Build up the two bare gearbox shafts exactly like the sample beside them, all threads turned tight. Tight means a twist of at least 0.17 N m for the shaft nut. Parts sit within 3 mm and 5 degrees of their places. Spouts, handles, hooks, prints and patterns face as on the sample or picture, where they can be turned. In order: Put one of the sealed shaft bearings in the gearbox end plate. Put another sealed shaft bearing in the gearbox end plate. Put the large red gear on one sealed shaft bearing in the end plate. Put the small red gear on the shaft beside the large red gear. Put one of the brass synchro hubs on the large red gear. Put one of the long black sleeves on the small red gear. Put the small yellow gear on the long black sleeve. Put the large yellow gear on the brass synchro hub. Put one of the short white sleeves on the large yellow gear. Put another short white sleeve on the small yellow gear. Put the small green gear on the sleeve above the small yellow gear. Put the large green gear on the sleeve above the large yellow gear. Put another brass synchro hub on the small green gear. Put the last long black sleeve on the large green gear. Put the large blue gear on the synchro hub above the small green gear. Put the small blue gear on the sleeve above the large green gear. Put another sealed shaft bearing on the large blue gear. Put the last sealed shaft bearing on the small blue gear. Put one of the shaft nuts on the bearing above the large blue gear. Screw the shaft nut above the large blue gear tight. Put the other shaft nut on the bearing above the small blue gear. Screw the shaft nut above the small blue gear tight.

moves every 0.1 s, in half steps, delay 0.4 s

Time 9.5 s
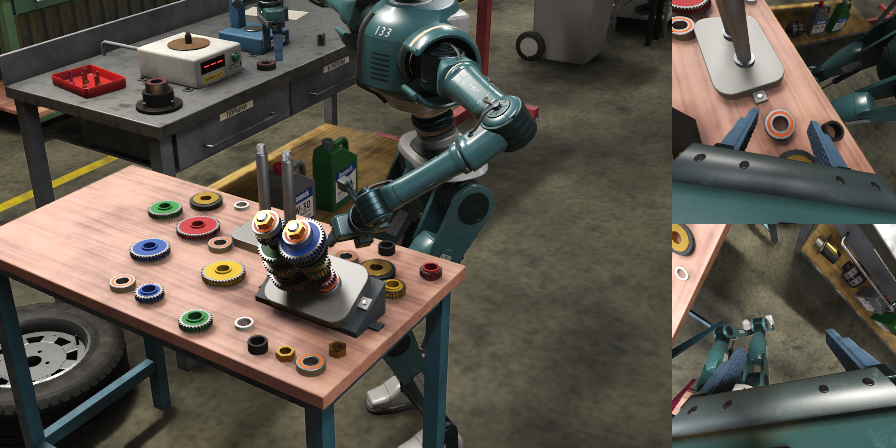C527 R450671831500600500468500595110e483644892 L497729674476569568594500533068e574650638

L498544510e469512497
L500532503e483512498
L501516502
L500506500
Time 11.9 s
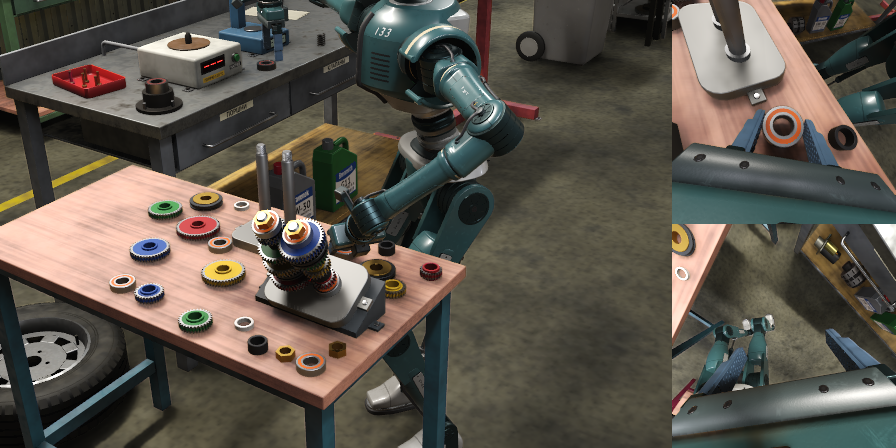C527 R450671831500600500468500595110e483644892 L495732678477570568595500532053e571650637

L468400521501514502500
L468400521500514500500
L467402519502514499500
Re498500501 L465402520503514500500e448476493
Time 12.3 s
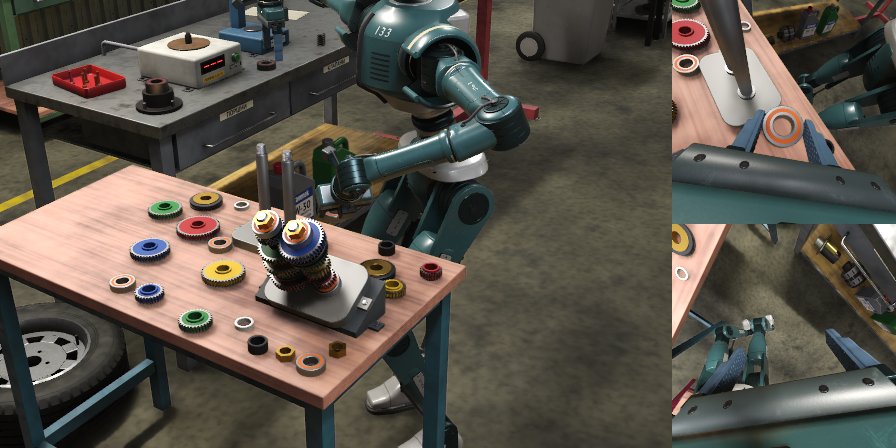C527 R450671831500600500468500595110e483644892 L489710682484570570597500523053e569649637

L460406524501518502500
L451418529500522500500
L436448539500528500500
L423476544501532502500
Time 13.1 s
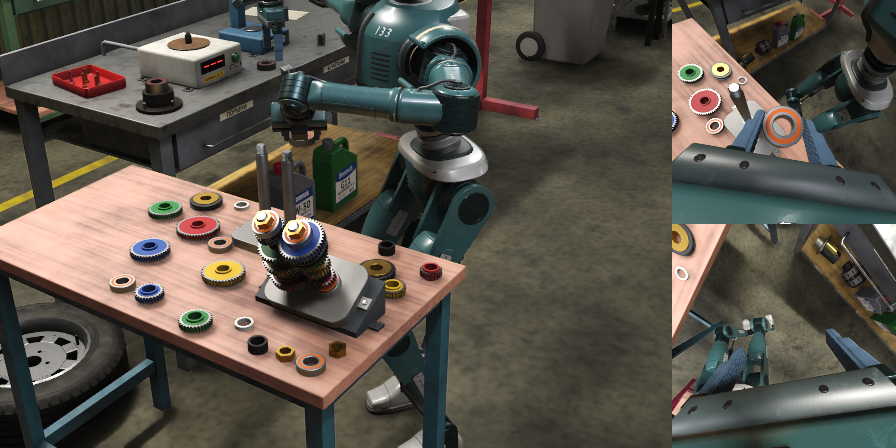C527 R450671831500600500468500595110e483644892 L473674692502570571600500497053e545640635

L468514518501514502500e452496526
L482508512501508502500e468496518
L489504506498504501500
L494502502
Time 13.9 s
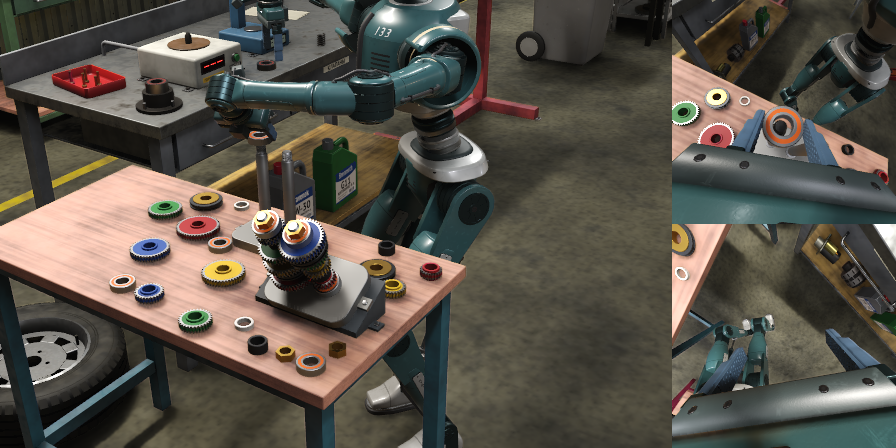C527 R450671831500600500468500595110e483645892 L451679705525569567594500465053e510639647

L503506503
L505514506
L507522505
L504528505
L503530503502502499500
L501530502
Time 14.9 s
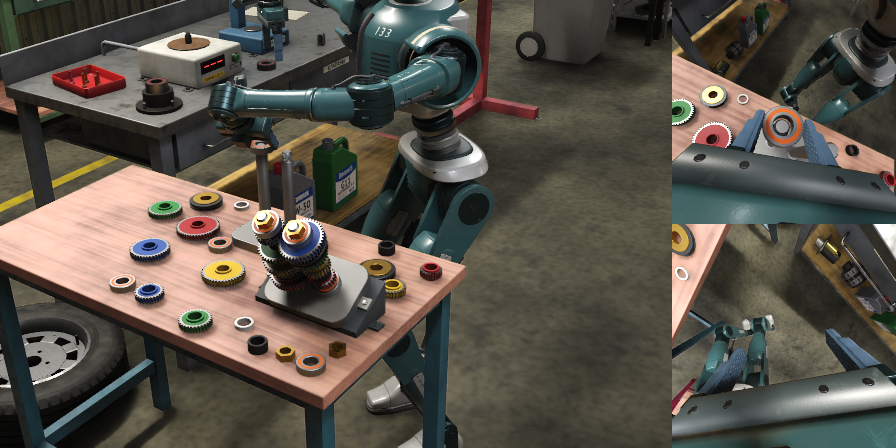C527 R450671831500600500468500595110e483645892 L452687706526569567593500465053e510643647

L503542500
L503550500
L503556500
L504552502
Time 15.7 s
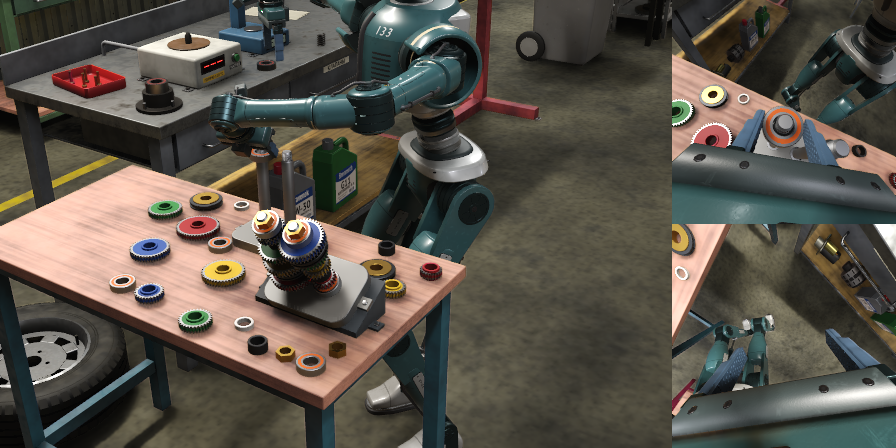C527 R450671831500600500468500595110e483645892 L452690706525568569594502465053e509646647

L504548502
L506554501
L506556501
L506556501
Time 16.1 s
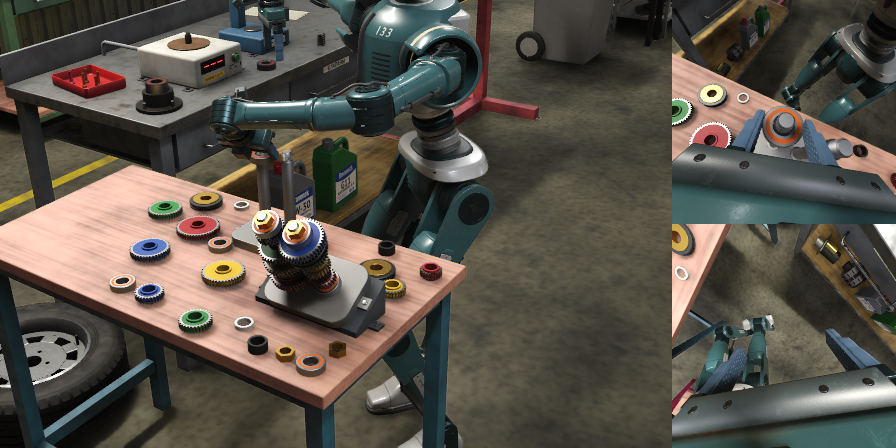C527 R450671831500600500468500595110e483645892 L452691706525568569594502465053e509646647

L506554501
L506552501
L504534502
hold
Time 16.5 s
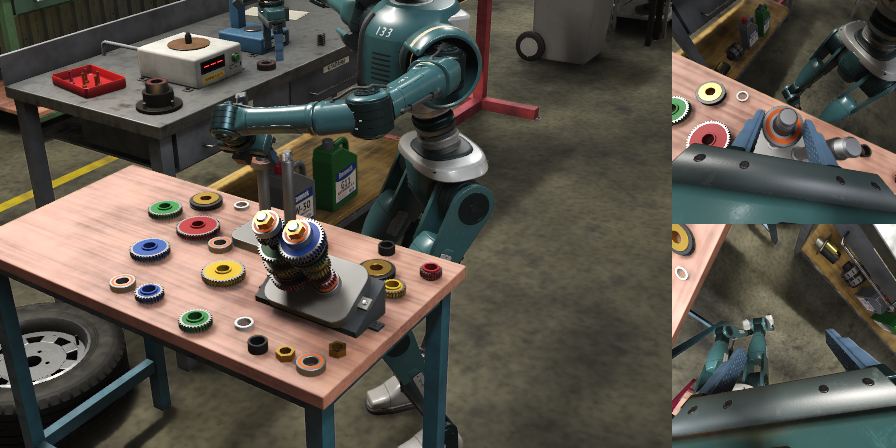C527 R450671831500600500468500595110e483645892 L452695706525568569594502465053e509648647

hold
L504502502
hold
L504504502e498496501
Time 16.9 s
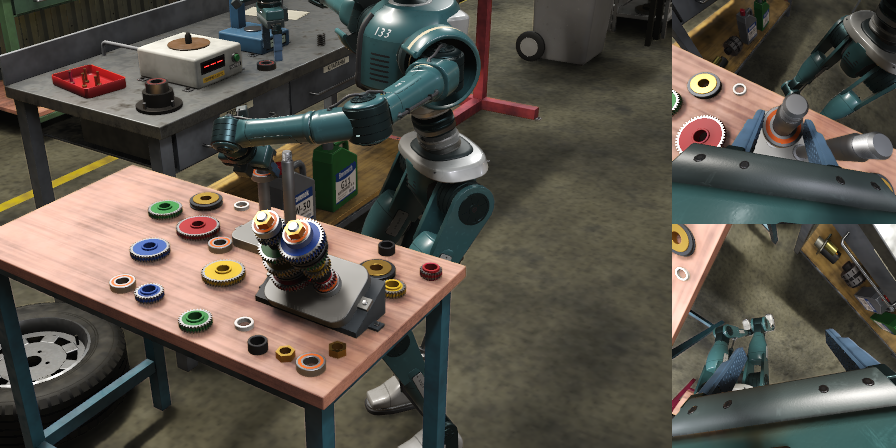C527 R450671831500600500468500595110e483645892 L452702706525569568594501465053e509650647

L504514502e498498501
L504530502
L504556502
L504576502
L504588502
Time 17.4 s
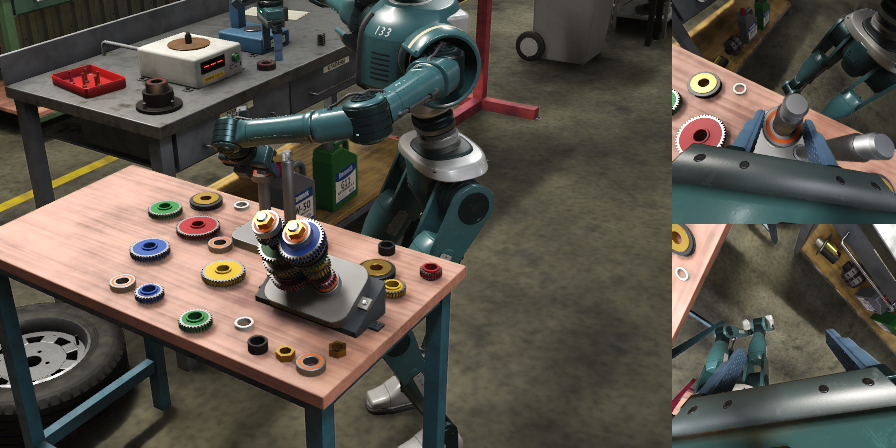C527 R450671831500600500468500595110e483644892 L452702706525569568594501465053e509649647

L504588502
L504574502
L504556502
L506538501
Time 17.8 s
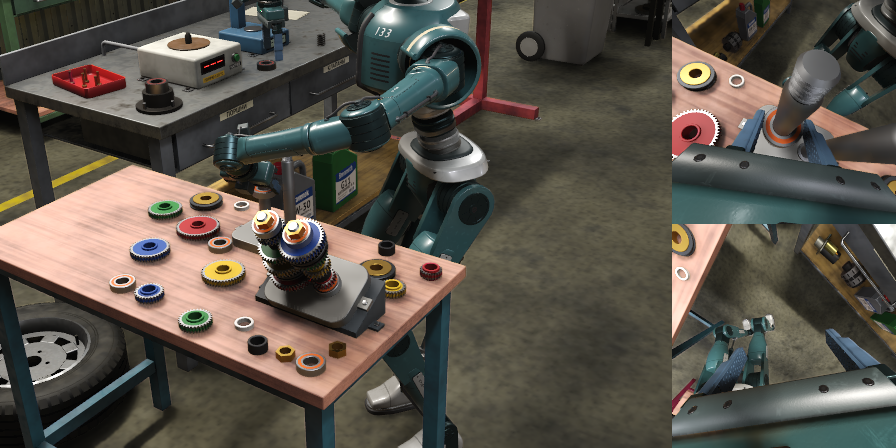C527 R450671831500600500468500595110e483645892 L451714706525569568594501465053e508654648

L507526502e498506504
L507522502
L507528502
L508536501
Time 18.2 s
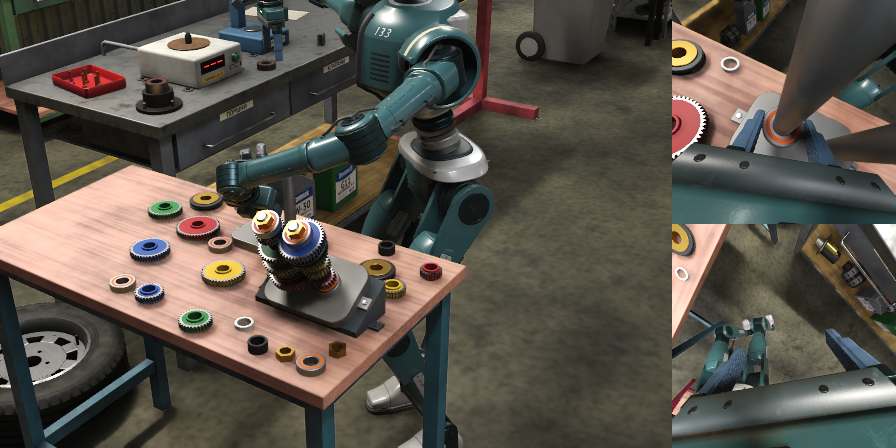C527 R450671831500600500468500595110e483645892 L451728706525569568594501465053e506662651

L508542501
L508550501
L508554501
L510554500
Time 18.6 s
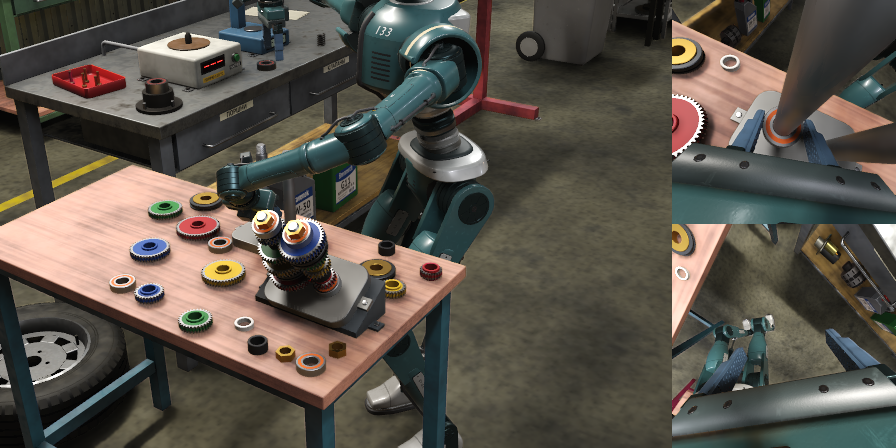C527 R450671831500600500468500595110e483644892 L451728706525568569594502465053e505662652

L511552501
L511552501
L511548501
L511548501
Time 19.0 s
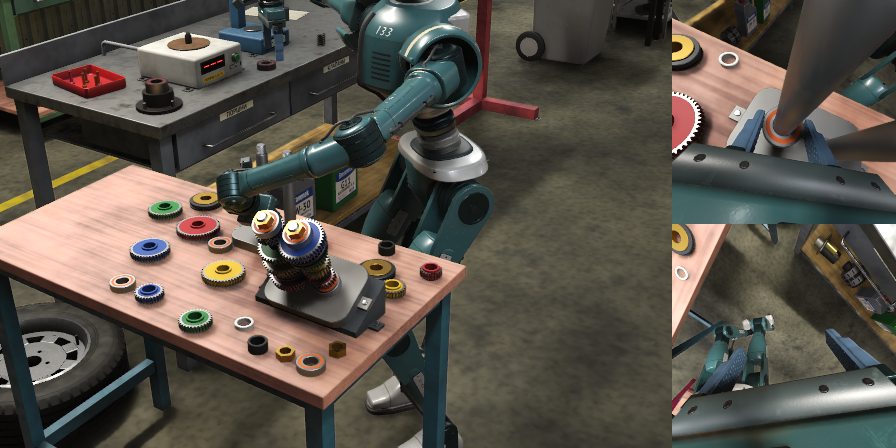C527 R450671831500600500468500595110e483644892 L451732706525568569594502465053e504665653

hold
hold
L511552501
L511554501
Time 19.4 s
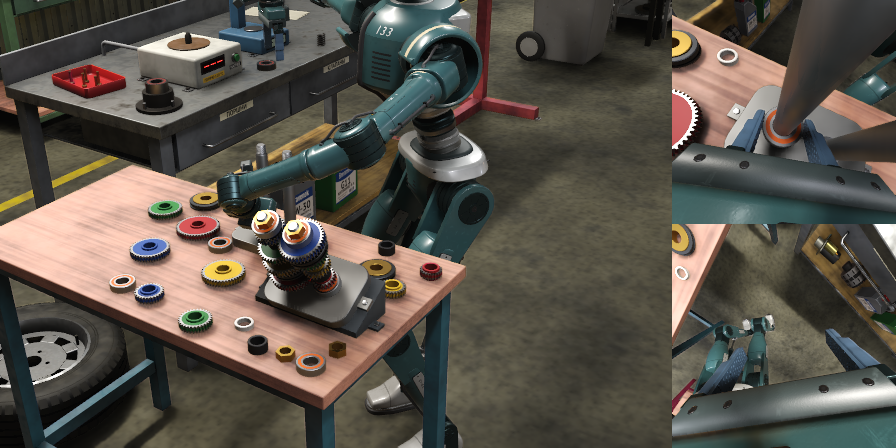C527 R450671831500600500468500595110e483644892 L451733706525568569594502465053e504665653

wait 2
L511528501
L511506501493500501510
L511500501494500499504
L507498502
hold
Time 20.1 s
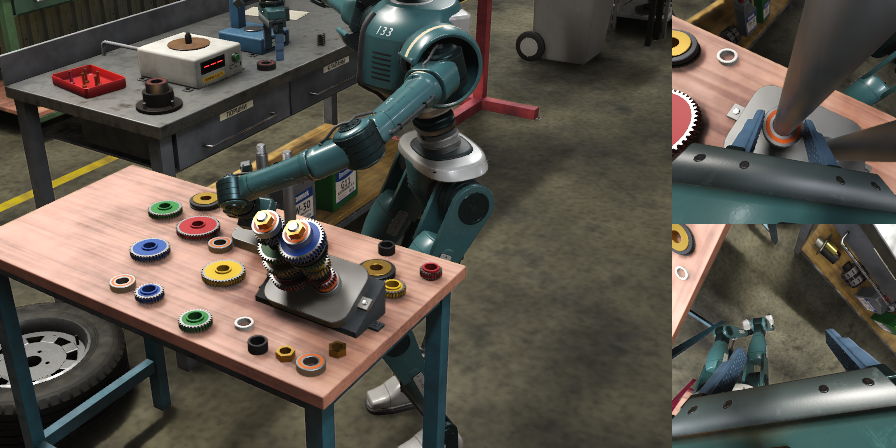C527 R450671831500600500468500595110e483644892 L451733706525568569594501465053e504665653

L504496499500502500504
hold
L502498496
L496496485
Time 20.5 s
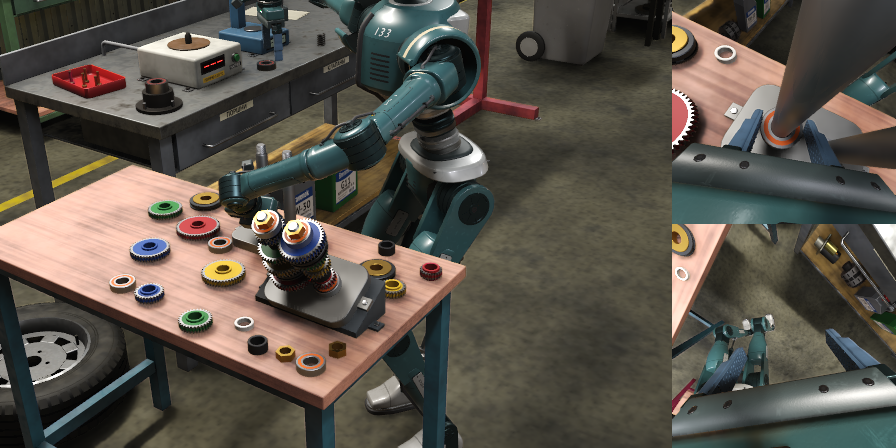C527 R450671831500600500468500595110e483644892 L452733706525569568594500466057e505665652

L490488469
L483468447500498500500
L482446430500494500500e511468486
L490424436500490500500e520456476
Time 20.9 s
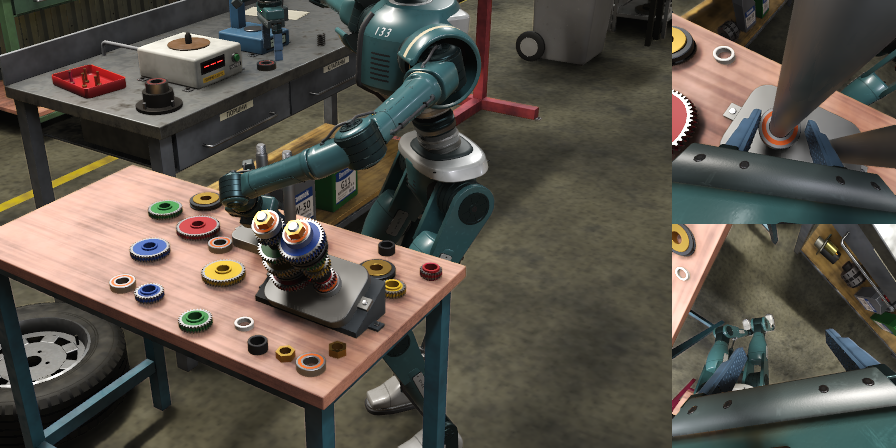C527 R450671831500600500468500595110e483644892 L452733706525569568594500465062e505664652

L498410453500486500500
L503402462500484500500
L505400465500484500507
L508398468500484500500
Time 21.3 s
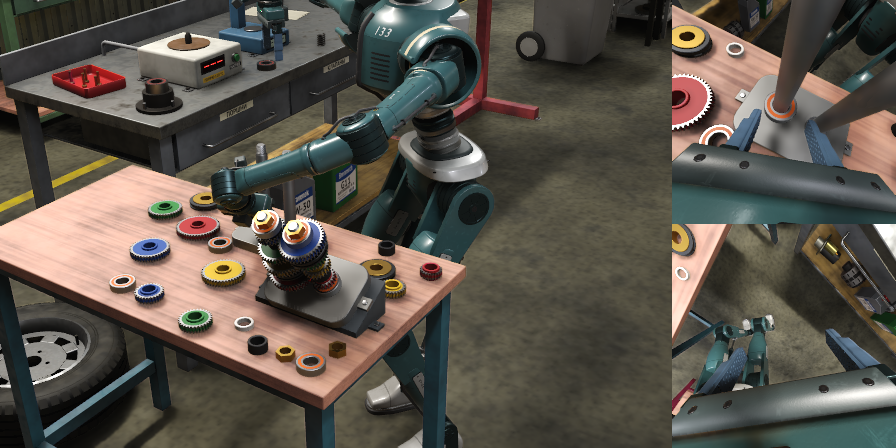C527 R450671831500600500468500595110e483644892 L449722693522569569595500469061e508658649

L508398468500484500500
L509400467502484499500e539456484
L508404462502482499500
L511416450500476500500
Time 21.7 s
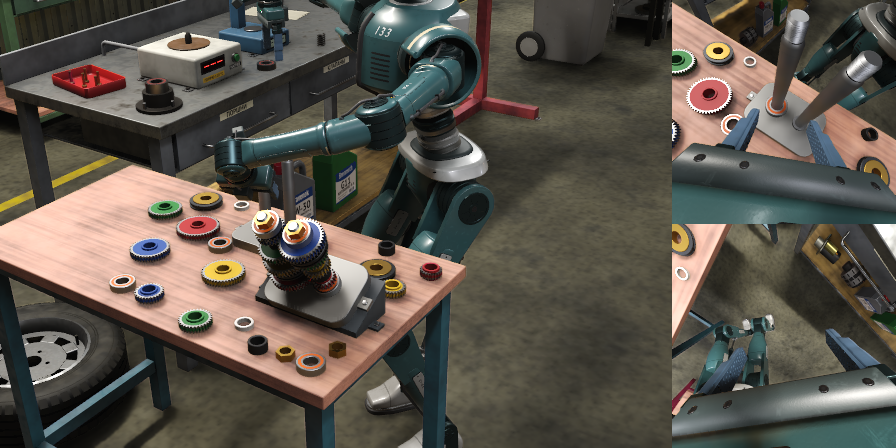C527 R450671831500600500468500595110e483644892 L450700685513570571598501481068e517649642

L515432436500468500500
L519458428500464500500
L519482425502462499500
L518496424502462499500
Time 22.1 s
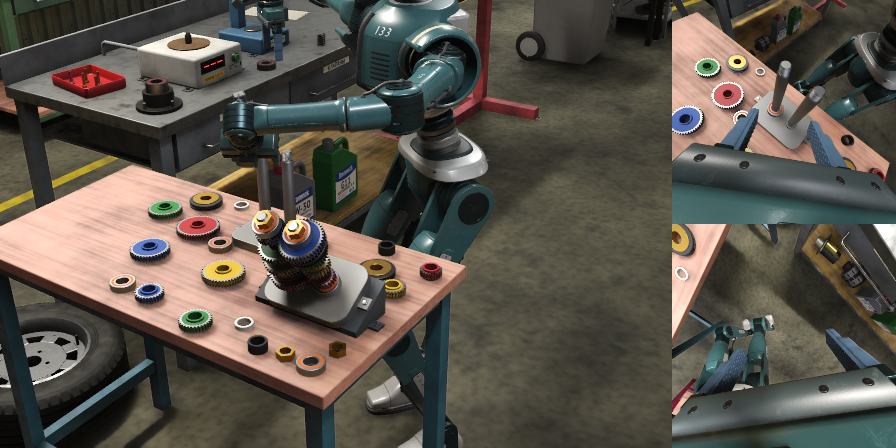C527 R450671831500600500468500595110e483644892 L453680676503570572600500496068e527641639

L518500424500462500500
L520500422500462500500
L520500422499462498500
L520500422499462498500
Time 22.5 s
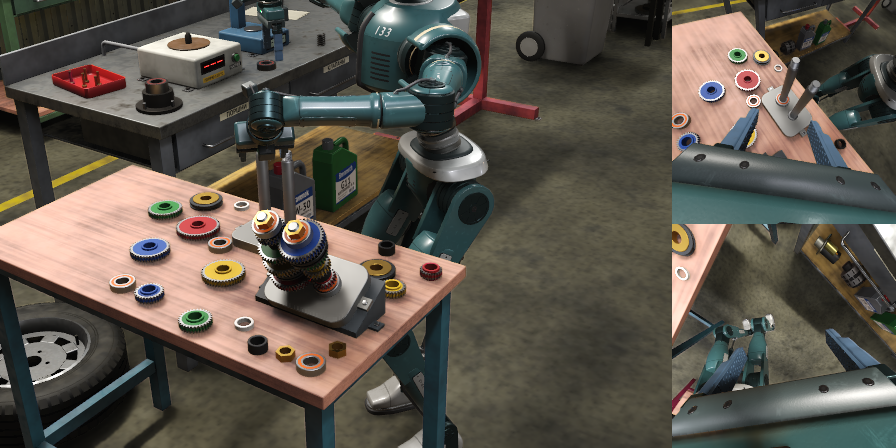C527 R450671831500600500468500595110e483644892 L457674660483569570597500524068e540641636

L520502422500462500500
L520502422500462500500
L520500422498462501500
L520500422498462501500
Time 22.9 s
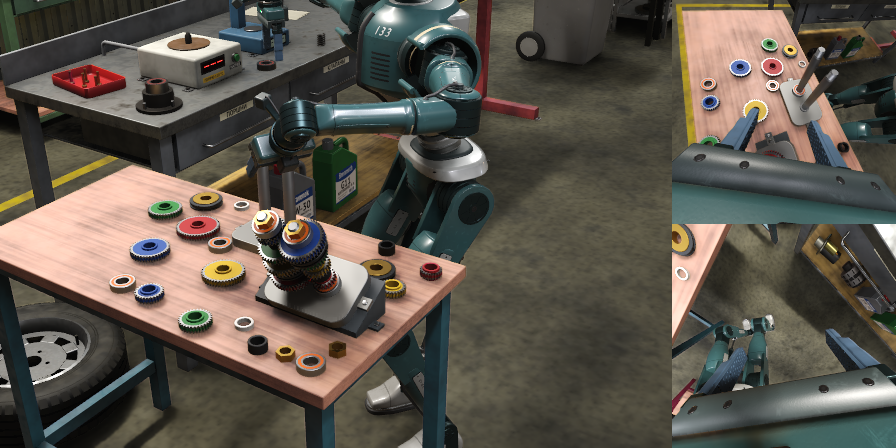C527 R450671831500600500468500595110e483644892 L461674646466569564588500548068e549642635

L520500422500462500500
L520500422500462500500
L520502422499462498500
L520502422499462498500
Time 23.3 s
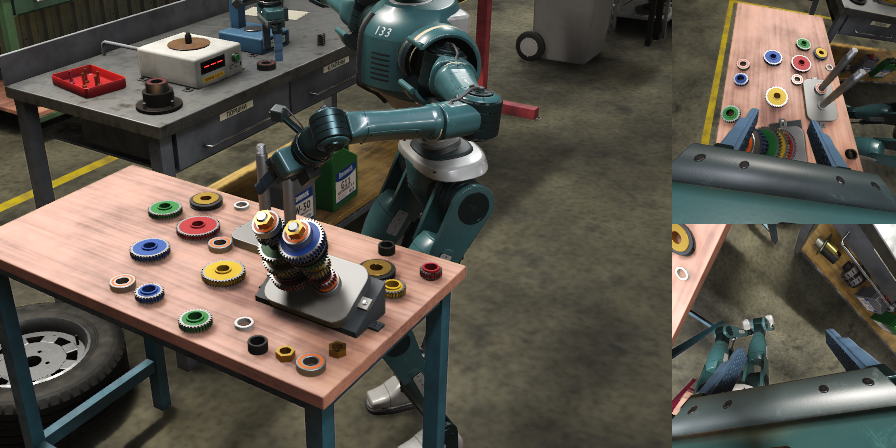C527 R450671831500600500468500595110e483644892 L465674627447569549568500573068e560644635

L520500422500462500500
L521500421500462500500
L521500421500462500500
L520500422498460501500
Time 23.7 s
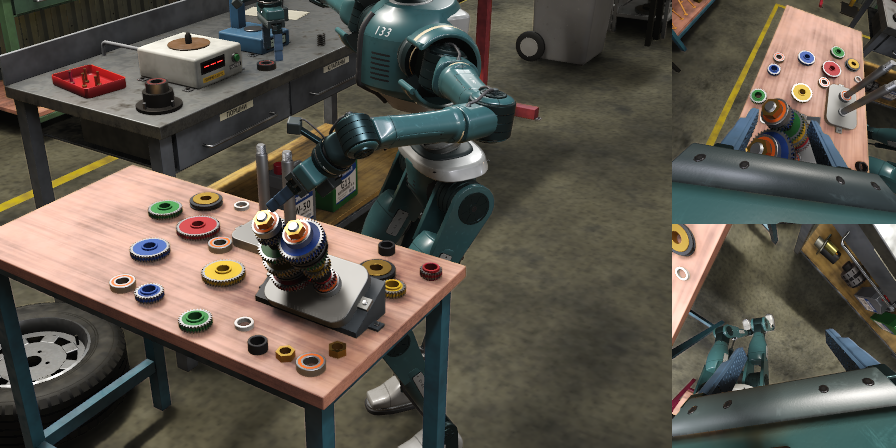C527 R450671831500600500468500595110e483644892 L470674610436569532544500590068e565645636

L521500421497460500500
L523506420499462498500
L521518424500464500500
L517548438500468500500
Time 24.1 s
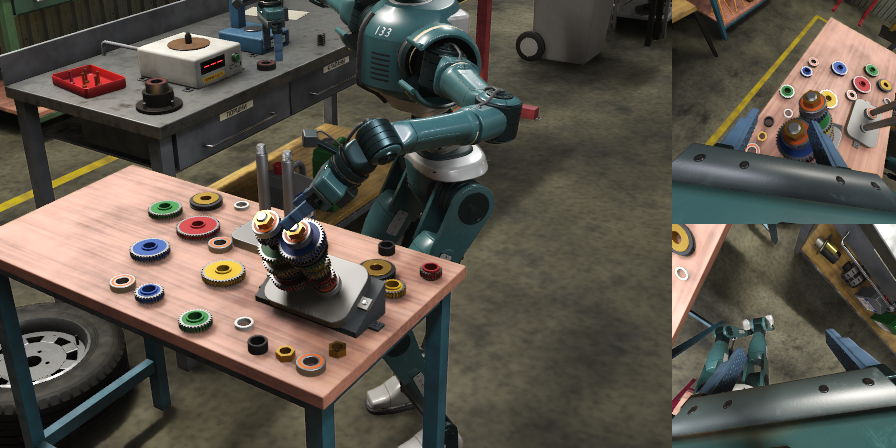C527 R450671831500600500468500595110e483644892 L474674595430569515521499598068e567646637

L514578453500476500500
L510600474500486500500
L505608491
L503610500
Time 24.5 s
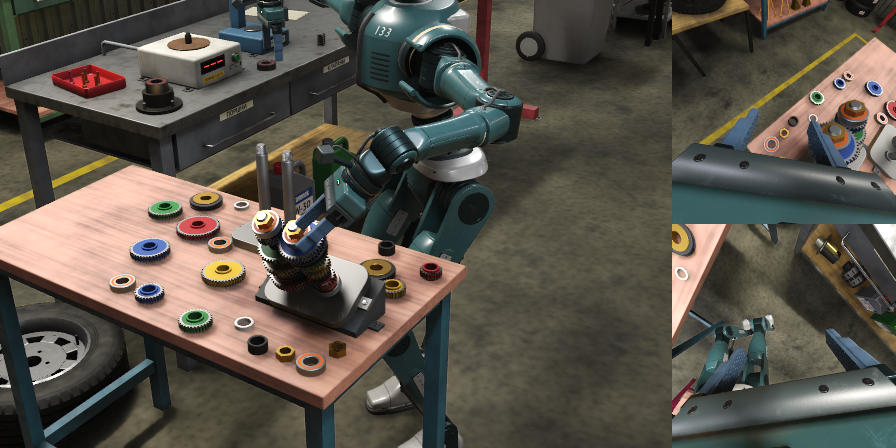C527 R450671831500600500468500595110e483644892 L478679577428569493490499599068e568646637

L503610503499500498500e479510496
L503610513e478510495
L506604523e486510496
L507584531
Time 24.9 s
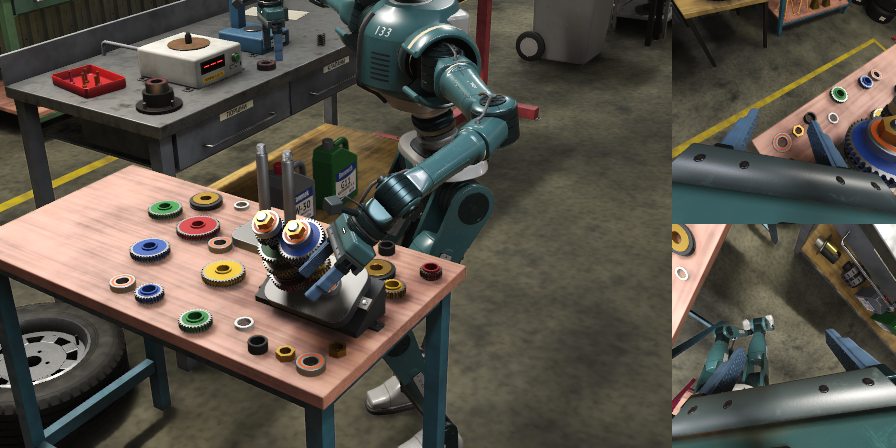C527 R450671831500600500468500595110e483644892 L480698573429569489484499599068e567648636

L504558530
L505540525
L504524517
L502512512
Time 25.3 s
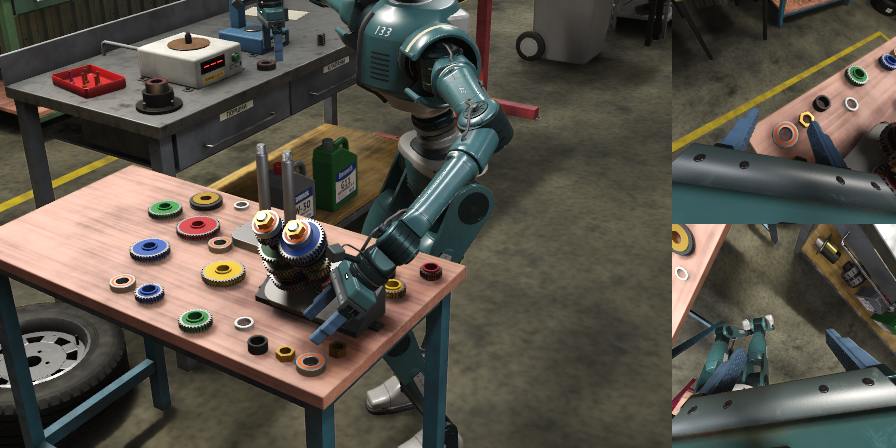C527 R450672831500600500468500595110e483644892 L480721577429570489484500599068e563651636

L499506506
hold
hold
hold
